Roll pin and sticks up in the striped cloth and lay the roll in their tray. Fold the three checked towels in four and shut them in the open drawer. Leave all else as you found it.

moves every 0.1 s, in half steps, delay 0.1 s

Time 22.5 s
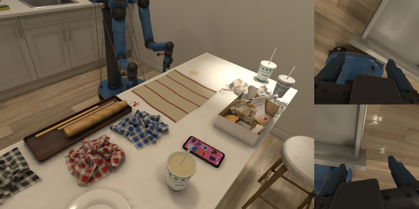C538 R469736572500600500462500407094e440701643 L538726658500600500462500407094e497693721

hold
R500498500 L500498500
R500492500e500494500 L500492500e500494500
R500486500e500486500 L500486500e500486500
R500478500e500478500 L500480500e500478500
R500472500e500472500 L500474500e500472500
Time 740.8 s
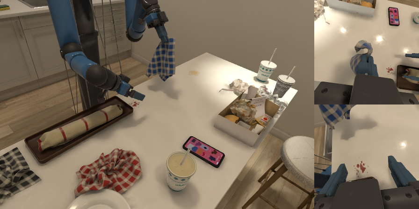C538 R486634438555564553569500428094e409609472 L516591482547577456432499427002e474610553

hold
hold
hold
hold
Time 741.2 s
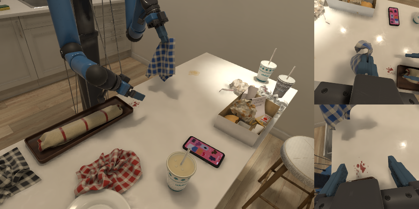C538 R486634438555564553569500428094e409609472 L516591482547577456432499426002e474610553

hold
hold
hold
hold
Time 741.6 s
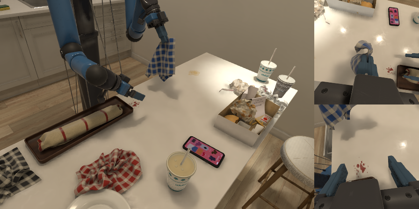C538 R486634438555564553569500428094e409609472 L516591482547577456432499426002e474610553

hold
hold
L502510498502500502500
L506524494504500504500
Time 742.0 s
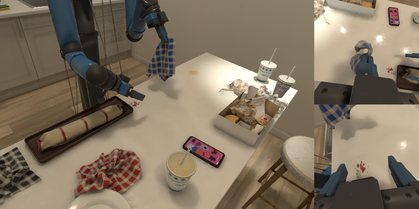C538 R486634438555564553569500428094e409609472 L517592481546577456432499427002e474610553

L513536487506500506500
L517542483506500508500
L521542481506500508500
L523540479506500506500
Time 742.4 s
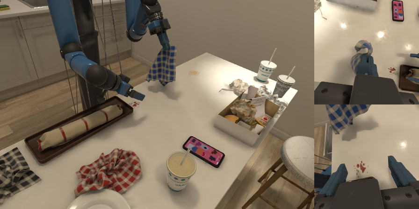C538 R486634438555564553569500428094e409609472 L520601478542582460432499426002e475610553

L525538477504500506500
L527536477504500506500
L527534475504500506500
L529534472504500504500
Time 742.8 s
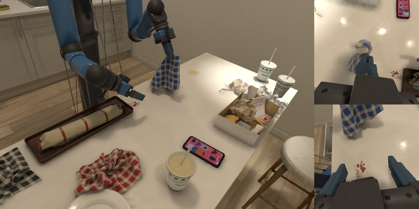C538 R486634438555564553569500428094e409609472 L526609472538585464432499426002e477609550

L529534472504500504500
L529532474504500506500
L529532472504500506500
L529534472504500506500
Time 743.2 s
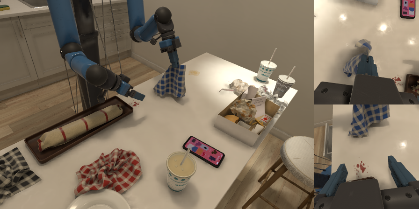C538 R486634438555564553569500428094e409609472 L533617466535588467432499426002e481607546

L529534474504500504500
L529534474504502504500
L529534474504502504500
L527536477504500504500
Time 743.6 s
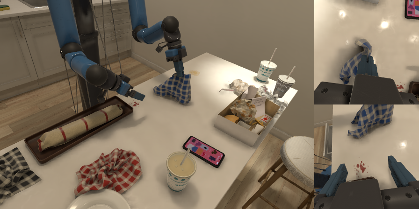C538 R486634438555564553569500428094e409609472 L539625460532590470432500427002e485605541

L527536475
L527536475502500502500
L525536477502500504500
L525536475502500504500
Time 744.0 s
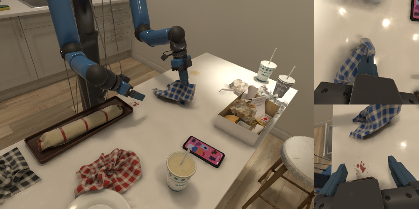C538 R486634438555564553569500428094e409609472 L545633455529592472432500427002e489602537

L527536475
L527536477502500502500
L527536477502500504500
L527536477502500504500
